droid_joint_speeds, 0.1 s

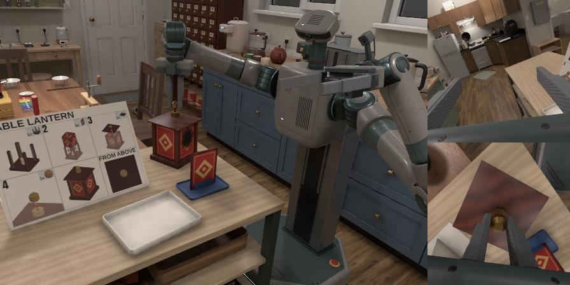R joints 110 40 -84 101 -70 106 -157, 565 -213 229, 0 -1 -100, -66 75 0, 27. L joints 60 61 -2 132 -122 81 24, 588 391 448, 98 -17 -7, -18 -97 -19, 128. Torso joints 570. Base. Camera 1144 849 626, -53 -74 -42, -82 57 4

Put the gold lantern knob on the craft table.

[0.13, -0.10, 0.06, -0.16, 0.11, 0.13, 0.00, 0.85, -0.01, 0.00, 0.00, 0.00, 0.00, 0.00, 0.00, 0.00, 0.001, 0.000, 0.000, 0.00]
